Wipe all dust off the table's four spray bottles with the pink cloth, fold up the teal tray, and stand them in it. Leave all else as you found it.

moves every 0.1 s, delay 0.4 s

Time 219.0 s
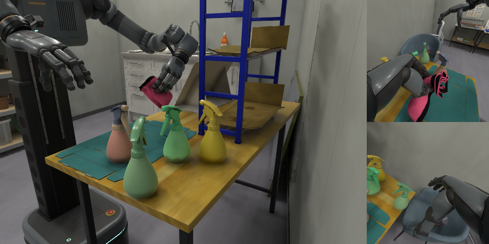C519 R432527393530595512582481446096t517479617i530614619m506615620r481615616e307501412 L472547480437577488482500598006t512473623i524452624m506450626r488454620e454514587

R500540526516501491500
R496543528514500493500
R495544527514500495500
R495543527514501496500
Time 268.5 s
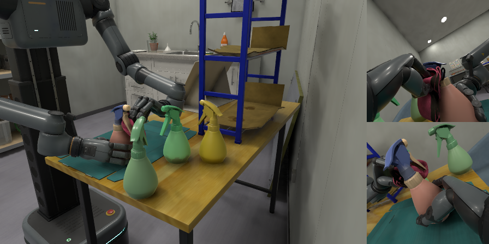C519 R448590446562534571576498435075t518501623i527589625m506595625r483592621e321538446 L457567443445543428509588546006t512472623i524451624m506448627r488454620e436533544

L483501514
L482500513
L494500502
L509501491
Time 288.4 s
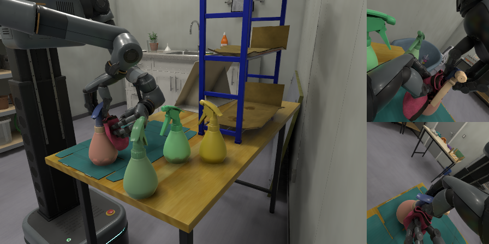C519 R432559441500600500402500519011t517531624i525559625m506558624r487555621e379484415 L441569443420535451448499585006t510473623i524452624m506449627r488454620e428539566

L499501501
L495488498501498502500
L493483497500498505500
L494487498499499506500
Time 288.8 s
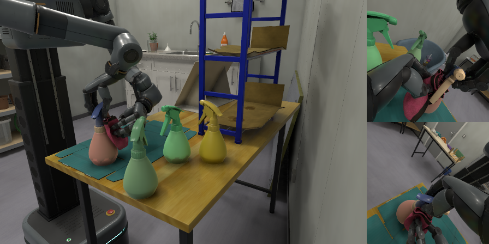C519 R432559441500600500402500519011t517531624i525559625m506558624r487556621e379484415 L442574444424539449444498583006t510473623i524452624m506449627r488454620e427539568

L499499499500500501500
L503510499501501495500
L505517499500502493500
L504515499500502495500
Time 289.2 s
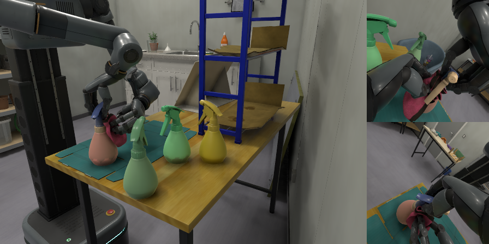C519 R432559441500600500402500519011t516532624i525559625m506558624r487556621e379484415 L440569444423537447442495581006t510473623i524452624m506448627r488454620e426540570

L501499498500501499500
L497487498500499504500
L493484498499497508500
L494489499500497507500
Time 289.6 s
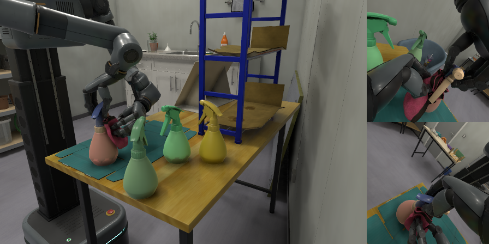C519 R432559441500600500402500519011t516532624i525559625m506558625r487556621e379484415 L442574444424541449444499583006t510473623i524452624m506449627r488454620e427539568

L499500499501499500500
L502510499501501495500
L504517500500502496500
L503513500499501500500
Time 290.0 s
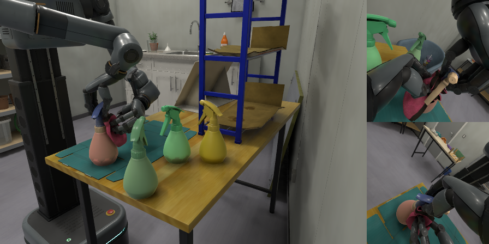C519 R432559441500600500402500519011t516532624i525559625m506558625r487557622e379484415 L440569443423536447442495581006t510473623i524452624m506448627r487454620e426540570

L497494498499499505500
L494485498500497507500
L498501501501497506500
L505522504500497505500
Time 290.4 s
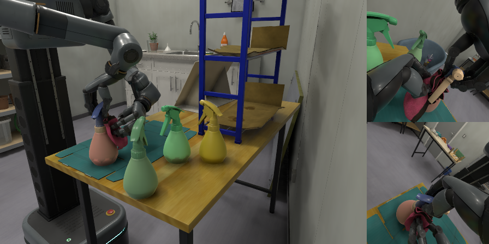C519 R432559441500600500402500519011t516532624i525559625m506558625r487556621e379484415 L441573444424539449443497582006t510473623i524452624m506449627r487454620e427539569

L511534506498498508500
L512538505496500510500
L508537503497500507500
L504530502499499503500
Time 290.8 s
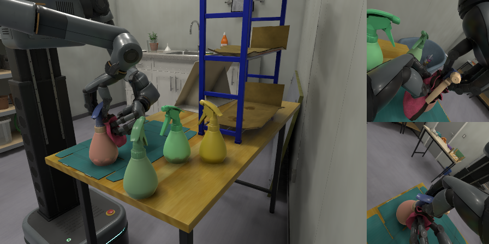C519 R432559441500600500402500519011t516531624i525559625m506558625r487556621e379484415 L441573444423532446440492580006t510473623i524452624m506448627r488454620e425540569

L498519505501496502500
L493508508502493503500
L490502509502492504500
L490498507502493504500
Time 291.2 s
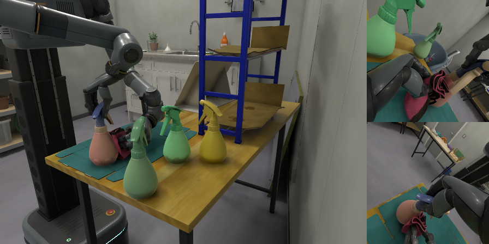C519 R432559441500600500402500519011t516532624i525559625m506558625r487556621e379484415 L446586447420523444441490580005t510472623i524452624m506448627r487454620e425540563

L493488502501496503500
L494477496500499501500
L494473490499502499500
L495479491
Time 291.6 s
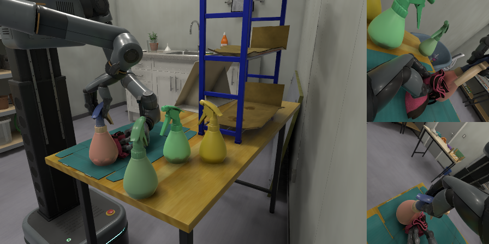C519 R432559441500600500402500519011t516531624i525559625m506558625r487556621e379484415 L444589450425521438435485574005t510472622i524452624m506448627r487454620e420542566

L496498502500497503500
L495512510500492506500
L490506508500491506500
L490496502500493505500
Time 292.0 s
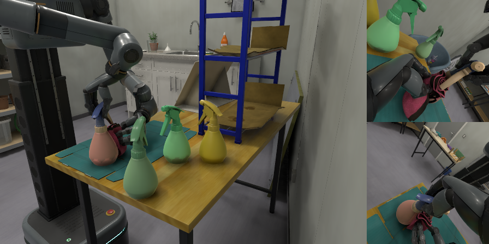C519 R432559441500600500402500519011t516532624i525559625m506558625r487556621e379484415 L441579448425521437434485574005t510472623i524452624m506448627r487454620e419542572

L495503503500496503500
L499515506500498502500
L501522505500499501500
L499521503500498501500
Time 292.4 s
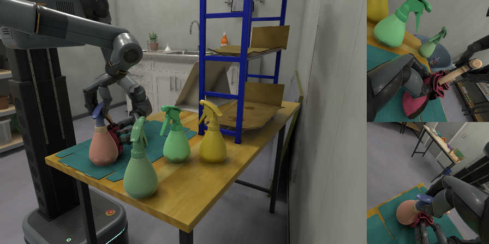C519 R432559441500600500402500519011t516531624i525559625m506558625r487556621e379484415 L439581451431516430428480566005t509472622i524453624m506448627r487454620e413542576

L493513503499496502500
L488506504499493504500
L487502504499492505500
L489498503498494504500
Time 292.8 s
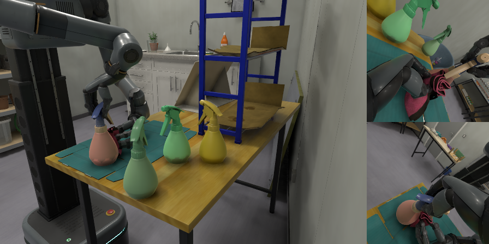C519 R432559441500600500402500519011t516531624i525559625m506558625r487556621e379484415 L439587453432515428427479565005t509472622i524453624m506448627r487453620e411543576

L495490499
L500482495
L501479493
L502484494
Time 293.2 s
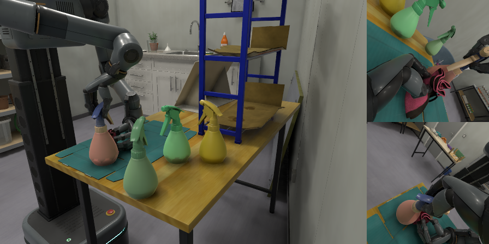C519 R432559441500600500402500519011t516531624i525559625m506558625r487556621e379484415 L434589455439509421422476558005t509472622i524453624m506448627r487453620e402543578

L504500499501501499500
L504513503501502499500
L503512503
L502504500500501500500
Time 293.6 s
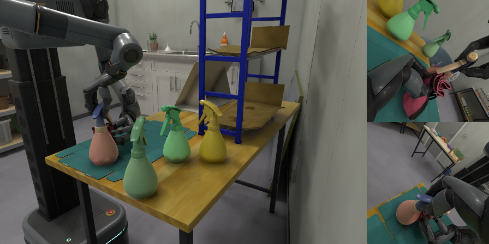C519 R432559441500600500402500519011t516531624i525559625m506558625r487556621e379484415 L434581453439509421422476557005t509472622i524453624m506448627r487453620e403543580

hold
hold
hold
R501499501 L505501505
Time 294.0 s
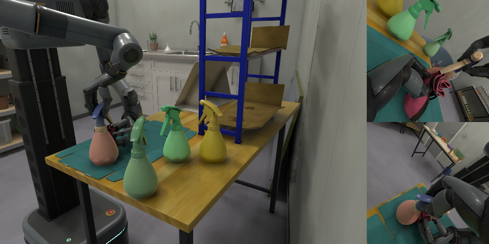C519 R432559441500600500402500519011t516531624i525559625m506558625r487556621e379484415 L435585454438510422423477559005t509472622i524453624m506448627r487453620e405543579

R501496501500502500500 L509500511
R501495500500509500500 L511500513
R501495500500518500500 L510500513
R500498500500529500500 L509501512
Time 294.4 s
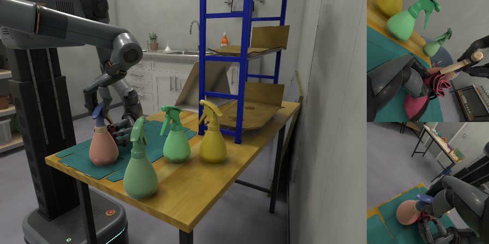C519 R432559441500600500402500519011t516531624i525559625m506558625r487556621e379484415 L435585454438510423423477559005t509472622i523453624m506448627r487453620e405543579

R500500499500538500500e483501489 L508501510
R501500498500542500500 L507502508
R501499498500542500500 L506503506
R500500499500542500500e472500486 L504504504
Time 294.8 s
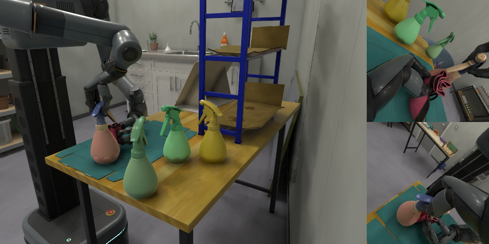C519 R433557441500600500407500537011t516531624i525559625m506558625r487556621e377484414 L440585460438510422423477559005t509472622i523453624m506448627r487453620e406542582

R500500499500542500500 L503504502500500499500
R500499499500542500500 L500503499
R500500498500541500500e464493487 L498502497
R500500498500533499500 L497501495
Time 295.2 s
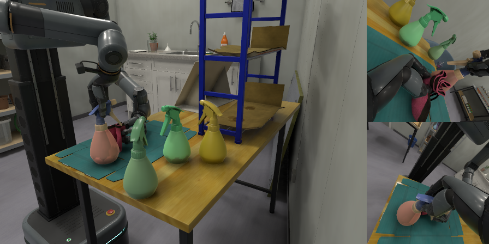C519 R433558441500600499453500588011t516531624i525559625m506558625r487556621e365484408 L443586463438510423423477559005t509472622i523453624m506448627r487453620e406542583

R500500499501524499500 L496501494
R499504501501513500500 L491502490
R499507500 L487503485
R500507500 L487502483
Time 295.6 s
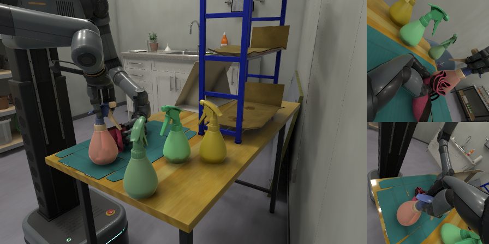C519 R433558440499600499503501600011t516531624i525559625m506558625r487556621e355483404 L443587463438511423423477559005t509472622i523453624m506448627r487453620e406542582

L489502486
L493501493
R499504501 L498500498
hold
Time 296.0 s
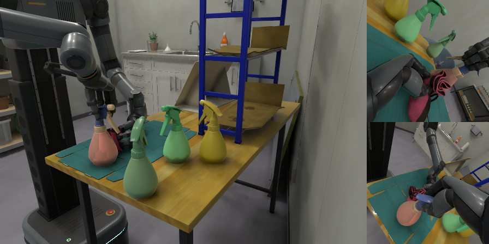C519 R433559440500600500520500598011t516531624i525559625m506558625r487556621e349483402 L439588457438511423423478559005t509472622i524453624m506448627r487453620e406543579

hold
R499504500500500500500
hold
L500501499
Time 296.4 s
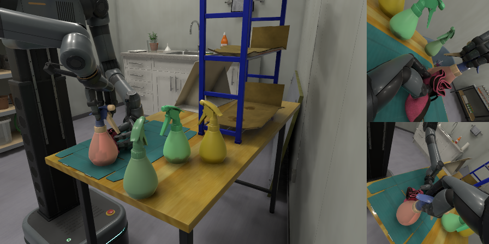C519 R433559440500600500520500598011t516531624i525559625m506558624r487556621e349483402 L436588455438511423423477559005t509472622i524453624m506448627r487453620e405543577

R500503501 L501501499
hold
hold
hold
L498501500500499501500
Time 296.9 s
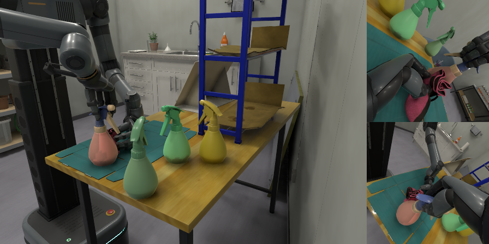C519 R433559440500600500520500598011t516531624i525559625m506558625r487556621e349483402 L436588455438511423423478559005t509472622i524453624m506448627r487453620e405543577

L495503500499497502500
L495497498
L498483495500498501500
L500471490500499500500
L500467486
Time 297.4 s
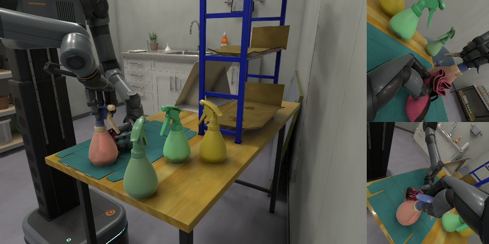C519 R433559440500600500520500598011t516531624i525559625m506558625r487556621e349483402 L436589455438510422422477558005t509472622i524453624m506448627r487453620e403544577

L502466486
L503465487500502499500
L503477490500503499500
L505500498501503499500
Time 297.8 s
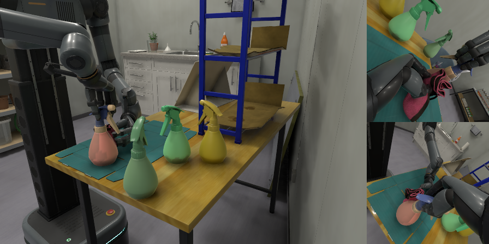C519 R433559440500600500520500598011t516531624i525559625m506558624r487556621e349483402 L435583453440509420421476557005t509472622i523453624m506448627r487453620e404543579

L504506500501504498500
L503493495501505497500
L503494496501504497500
L504513502500503498500
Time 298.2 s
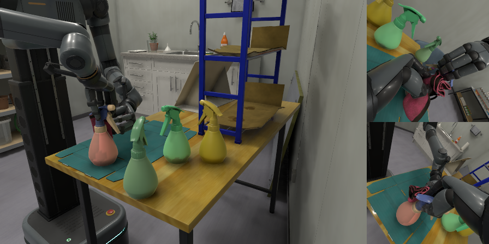C519 R433559440500600500520500598011t516531624i525559625m506558624r487556621e349483402 L436570448438511423423477559005t509472622i523453624m506448627r487453620e406543578

L504529508
L505533510500501500500
L503534509
L501533506
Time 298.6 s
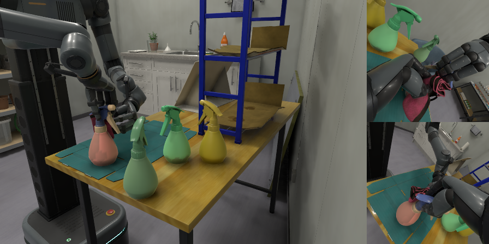C519 R433559440500600500520500598011t516531624i525559625m506558624r487556621e349483402 L437571448434514427426480564005t509472622i523453624m506448627r487453620e411542578

L502525501501502499500
L505513496501505497500
L509503491500507496500
L510500489500508495500
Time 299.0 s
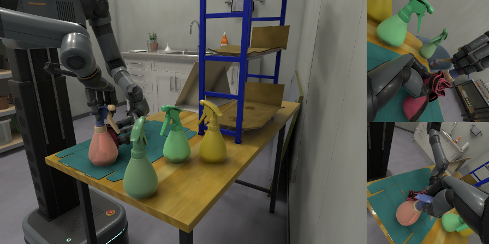C519 R433559440500600500520500598011t516531624i525559625m506558624r487556621e349483402 L439585452433514428426480565005t509472622i523453624m506448627r487453620e412543575

L506493488500506496500
L500481490
L493472491
L488468491500498501500
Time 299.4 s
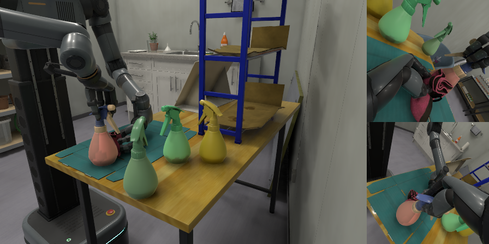C519 R433559440500600500520500598011t516531624i525559625m506558624r487556621e349483402 L441590451429517432430482569005t509473622i523453624m506449627r487453620e415543571

L488470492500497502500
L490472493500497502500
L495484496500499501500
L502504500500502500500
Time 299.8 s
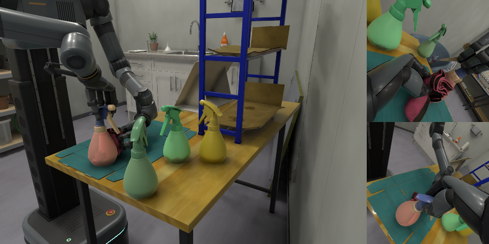C519 R433559440500600500520500598011t516531624i525559625m506558624r487556621e349483402 L442583448426520436433485573005t509473622i523453624m506448627r487454620e419542570

L509519501499505498500
L513528500499506497500
R500504501 L508516496499506497500
L498494493
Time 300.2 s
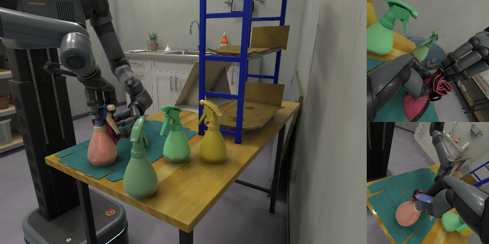C519 R433559440500600500520500598011t516531624i525559625m506558624r487556621e349483402 L439573446428519434431484571005t509473622i523453624m506448627r487454620e419541574

L496489493500502498500
L502502496499503498500
L508514497499504498500
L508519497499503498500
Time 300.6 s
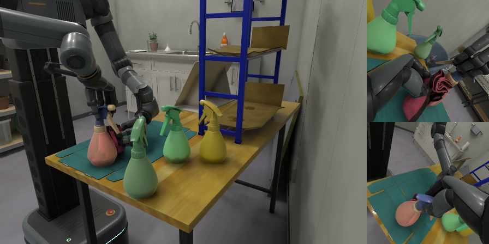C519 R433559440500600500520500598011t516531624i525559625m506558624r487556621e349483402 L443581446423521440437487576006t510473623i523453624m506448627r487454620e423541569

L506519497499502499500
L503519498
L502514497500502499500
L502505494500503498500
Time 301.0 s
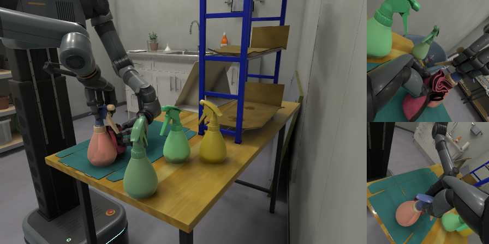C519 R433559440500600500520500598011t516531624i525559625m506558624r487556621e349483402 L444582445421523443440490579006t510473623i523453624m506449627r487454620e425540564

L500495493499503498500
L497486495500501499500
L492481499501498501500
L488481504502494502500
